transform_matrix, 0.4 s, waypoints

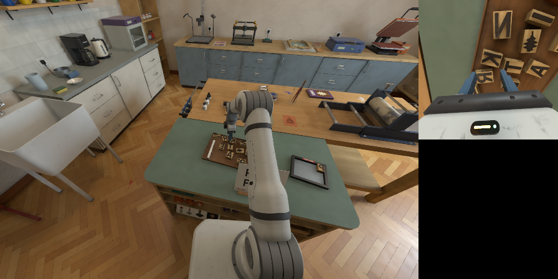R 716 56 65, 0 -1 -100, -100 -10 0, 54. Base. Camera 4 155 769, 69 4 -73, 6 -100 0
matrix: 0.097 -0.995 -0.002 0.716 -0.995 -0.097 -0.007 0.056 0.007 0.003 -1.000 0.065; gripper: 0.054
base: 0.000 0.000 0.000

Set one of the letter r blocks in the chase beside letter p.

matrix: 0.103 -0.995 0.003 0.725 -0.995 -0.103 -0.001 0.081 0.001 -0.003 -1.000 0.061; gripper: 0.055
base: 0.001 0.000 0.000
